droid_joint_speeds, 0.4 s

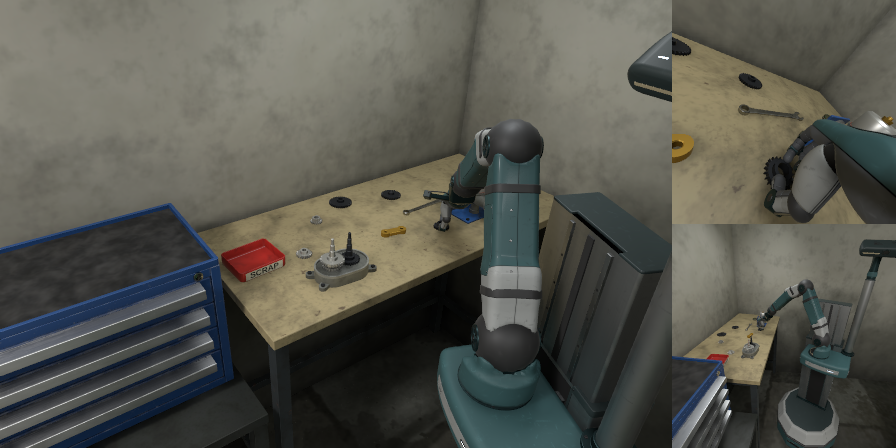R joints 102 23 109 9 12, -43 -570 7, 11 -8 -99, -38 -92 3, 11, tips 18 28 107, 18 64 107, 6 44 70. Torso joints 485. Base. Camera 484 622 759, -16 -85 -51, -98 18 1

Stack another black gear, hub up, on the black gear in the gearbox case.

[-0.09, -0.25, 0.05, 0.20, 0.00, 1.00, 0.000, 0.000, 0.000, 0.000, 0.000, 0.000, 0.000, 0.000, -0.009, 0.000, 0.000, 0.000, 0.000]
